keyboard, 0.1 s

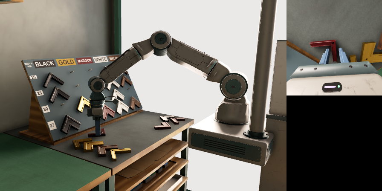R -208 425 1220, 0 100 0, 21 0 -98, 31. Camera 449, 0 20 98, 100 -1 0

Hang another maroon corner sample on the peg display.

> f2
